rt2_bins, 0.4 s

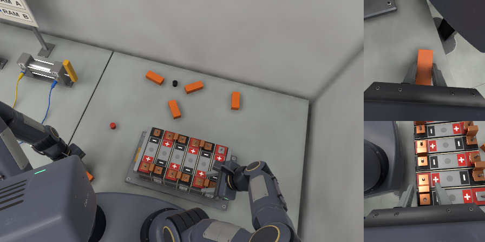R 232 -257 163, 8 54 -84, 99 -16 0, 47. L 249 202 21, -25 -38 -89, -84 54 0, 31. Base. Camera -4 -156 1099, 43 1 -90, 10 -99 4

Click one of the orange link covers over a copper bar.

0 136 105 166 125 128 113 152 128 115 180 128 128 138 255 128 128 128
